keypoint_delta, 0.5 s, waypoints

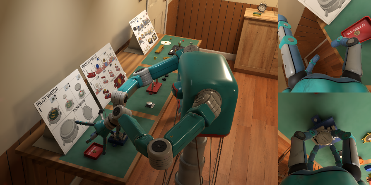R -53 1057 1407, 0 100 0, 6 0 100, 51, tips 0 -34 124, 31 0 124, 0 30 124, -32 0 124. L -182 966 1223, -70 71 3, 24 20 95, 45, tips 0 29 111, 96 0 109, 0 -29 111, -96 0 108. Base. Camera 1108, 3 50 87, 100 -5 0

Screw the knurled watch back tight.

R517448519483495439471502548t500474500i528500500m500528500r473500500 L499498500504503505502502496t500500501i500500500m500500500r500500500 B499500500
